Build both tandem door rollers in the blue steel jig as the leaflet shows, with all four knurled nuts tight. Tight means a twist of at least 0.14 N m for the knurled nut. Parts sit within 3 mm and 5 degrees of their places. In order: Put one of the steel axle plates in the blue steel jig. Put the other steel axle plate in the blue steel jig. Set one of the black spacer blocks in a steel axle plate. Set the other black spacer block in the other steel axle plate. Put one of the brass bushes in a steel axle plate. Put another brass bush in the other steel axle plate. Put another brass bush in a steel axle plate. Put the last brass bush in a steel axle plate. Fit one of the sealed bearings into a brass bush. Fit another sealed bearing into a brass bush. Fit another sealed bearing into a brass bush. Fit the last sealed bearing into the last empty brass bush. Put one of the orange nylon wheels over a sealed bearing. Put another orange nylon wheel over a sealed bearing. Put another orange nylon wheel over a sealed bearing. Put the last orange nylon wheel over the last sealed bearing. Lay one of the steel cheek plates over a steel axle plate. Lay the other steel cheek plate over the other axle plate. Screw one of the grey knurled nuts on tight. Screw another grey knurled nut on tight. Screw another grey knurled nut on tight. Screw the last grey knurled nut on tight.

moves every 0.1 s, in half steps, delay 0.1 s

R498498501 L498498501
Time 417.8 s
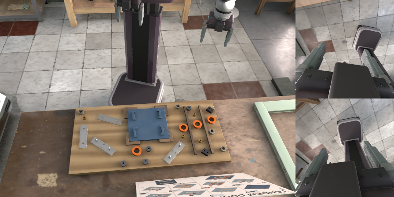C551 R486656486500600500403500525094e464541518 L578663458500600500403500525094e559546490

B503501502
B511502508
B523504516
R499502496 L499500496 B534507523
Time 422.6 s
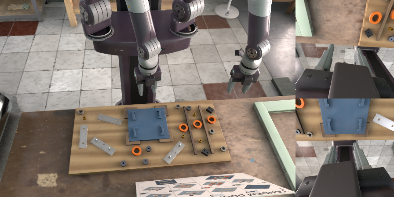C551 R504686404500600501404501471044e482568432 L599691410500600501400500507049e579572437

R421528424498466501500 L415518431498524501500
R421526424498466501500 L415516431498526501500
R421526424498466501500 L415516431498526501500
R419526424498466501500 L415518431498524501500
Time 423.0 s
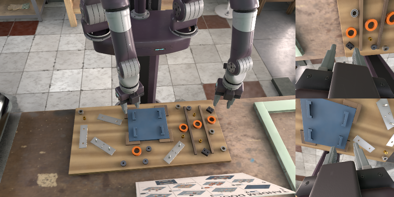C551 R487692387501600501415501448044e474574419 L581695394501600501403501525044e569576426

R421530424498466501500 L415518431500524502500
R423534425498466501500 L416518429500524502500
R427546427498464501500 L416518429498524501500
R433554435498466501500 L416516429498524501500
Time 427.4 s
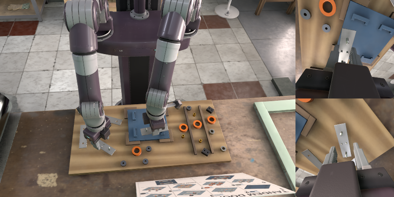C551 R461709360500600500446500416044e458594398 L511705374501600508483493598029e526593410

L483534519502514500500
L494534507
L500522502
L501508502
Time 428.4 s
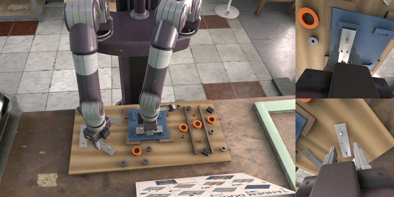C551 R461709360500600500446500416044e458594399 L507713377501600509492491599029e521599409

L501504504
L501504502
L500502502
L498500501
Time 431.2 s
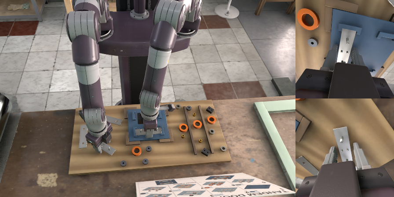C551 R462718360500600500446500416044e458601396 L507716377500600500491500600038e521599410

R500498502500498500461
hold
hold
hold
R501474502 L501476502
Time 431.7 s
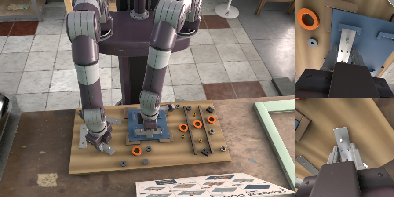C551 R461718360500600500447501415029e458601396 L507716377500600500491500600038e521599410

R505448505 L505454505500502500500
R524432520500492500500 L526444512498508500500
R546434539502482500500 L552448524500514500497
R567456557504472501500 L576466534500522500500
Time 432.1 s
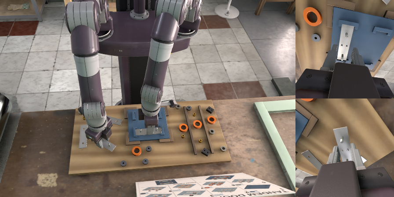C551 R463709362501600500449500414029e459593399 L509709378500600500493500600038e523592413

R581484566506466499500 L591488540500530500500
R587498569507464497500 L595498541502532499500
R586498571507464497500 L595500541502532499500
R584498571506464499500 L595498543500532498500
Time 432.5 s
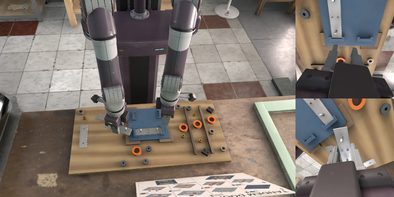C551 R479704375500600503470503405029e470587406 L527705385499600500513500599035e534585416

R584498571506464499500 L595498543500532498500
R582498570506464499500 L597500543500532498500
R575502565506468499500 L597500543500532500500
R556512550504476499500 L595504543500534500500
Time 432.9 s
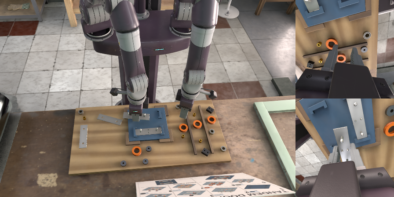C551 R497704390498600507497506400029e483585413 L548705394499600500537500593035e548582418

R536524531502486499500 L593510540500534498500
R517534514 L589524539500532498500
R504536507500498498500 L582534535500530498500
R500524502 L565534529500526498500
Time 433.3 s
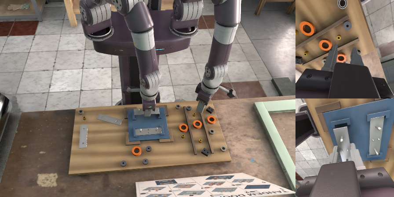C551 R506709397497600509509509401029e490589415 L568707402499600500558501581035e563583420

L544528523500518498500
L522516513
L507504506499502498500
L500498502
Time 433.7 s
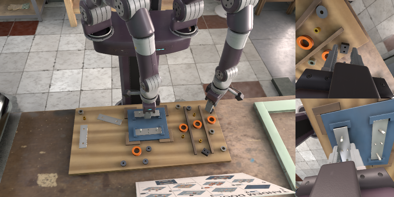C551 R507712397497600508509509401029e491592414 L579714406499600500569501573035e573588421

hold
hold
hold
hold
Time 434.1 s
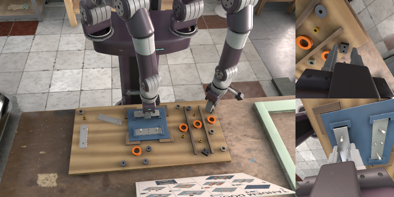C551 R507712397497600508509509401029e491592414 L579713406500600500569500572035e573588421

R495500503 L495498503
hold
R498498501
hold
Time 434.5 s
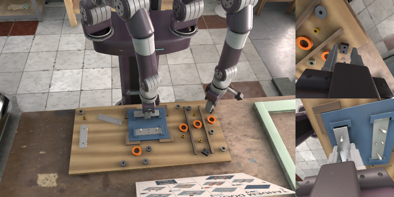C551 R506712397497600508509509401029e491592414 L578714406500600500569500572035e572588421

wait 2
R497502503
R497504503
R497504503
R500502502
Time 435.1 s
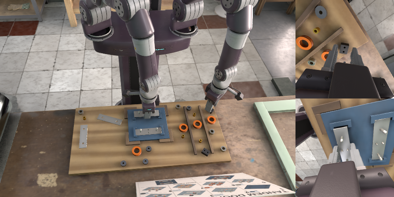C551 R506713398497600508509509401029e491592414 L578714406500600500569500572035e572588421

R501500502
R501500502
R500500502501500496500
R500498500
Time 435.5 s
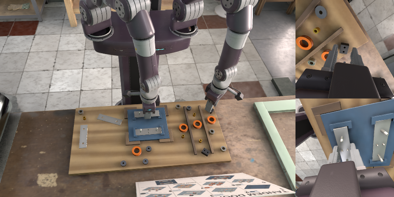C551 R507714398497600508509509401029e492593414 L578714406500600500569500572035e572588421

R499498498
R499500498496500499500
R498500500492500498500
R498498500488500499500
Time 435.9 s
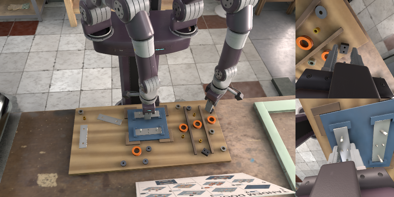C551 R507714397499600508509508401029e491593414 L578714406500600500569500572035e572588421

R498500501488500499500
R498502501492500498500
R497502503496500499500
R497502503
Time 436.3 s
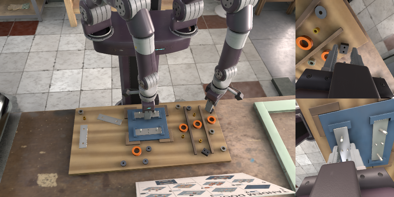C551 R507715397500600500509500400029e492592415 L578714406500600500569500572035e572588421

R499504504
hold
R498500501
hold
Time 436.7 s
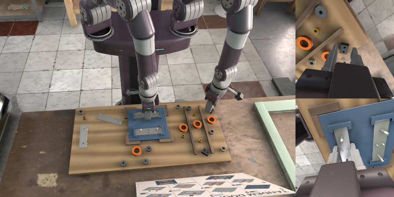C551 R507716398500600500509500400029e492593415 L578714406500600500569500572035e572588421

hold
R498500501500500500510 L498508500
R498500501500500500509 L498518500
L498520500
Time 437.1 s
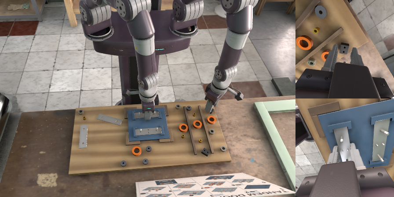C551 R507716398500600500509500400038e492593415 L578714406500600500569500572035e573589420

L498516500
L498510501
Re500502502 L500502500e504502491
hold
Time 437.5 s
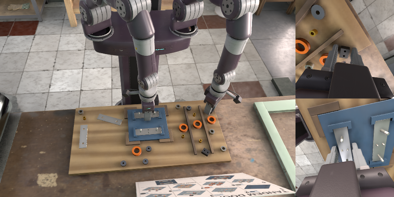C551 R506716398500600500509500400038e492593415 L578718406500600500569500572035e573592418

hold
hold
L498498501500500500465
hold
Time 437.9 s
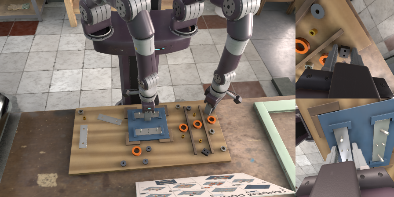C551 R507716397500600500509500400038e492593415 L579718406500600500569500572035e574592418

hold
hold
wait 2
R498476501 L498472501
R493452503 L491444502
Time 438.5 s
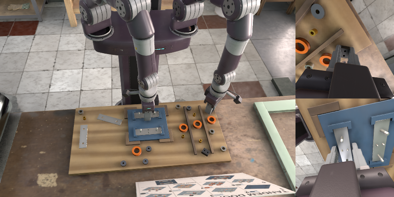C551 R506715398500600500509500400038e492593415 L578718406499600500569500572021e574592417

R469442501500508500500 L465432500500508500500
R439448498500518500488 L435436495500518500500
R413468494500526500500 L408458489502526500500
R397488493500532500500 L392484487502530500500
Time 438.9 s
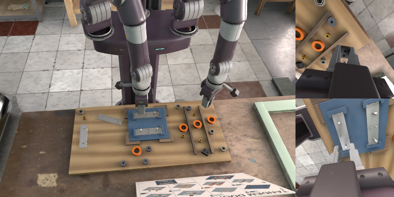C551 R498704397500600499500499400026e485583418 L569705405500600499575500566021e566581422

R393498494501534502500 L386498488500532500500
R392500495501534502500 L386500488500534502500
R392500497500534502500e430494475 L385498490501534502500e453502497
R392500497500534502500 L385498490501534502500
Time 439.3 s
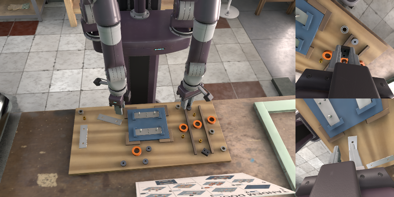C551 R475704395501600500476500403026e471580415 L545704402501600500589499546021e548579420

R392504495500536502500 L384498487500534502500
R392510495500536502500 L384500487500534502500
R396522496500534502500 L388500488500532502500
R404534496500532502500 L396500490500530502500
